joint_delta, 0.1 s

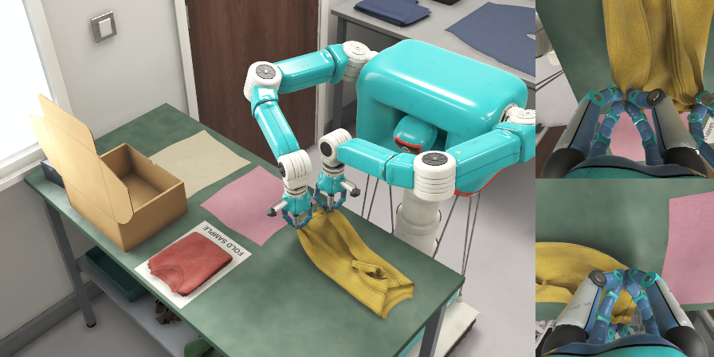R joints 93 39 -91 89 -80 75 27, 475 -116 85, -5 0 -100, -78 -63 4, 1, tips 0 -6 123, 4 0 122, 0 9 118, -9 0 123. L joints 96 9 -83 86 -91 80 134, 366 -91 90, 6 0 -100, 78 62 4, 3, tips 0 9 123, 9 0 123, 0 -7 122, -9 0 118. Torso joints 412. Base. Camera 1369 677 1257, -54 -54 -64, -69 72 -3

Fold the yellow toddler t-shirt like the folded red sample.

R510497505506508506533499t500531472i463500458m500471474r542500456 L503526506534504504489497t500469474i459500457m500537459r529500474 B500500500
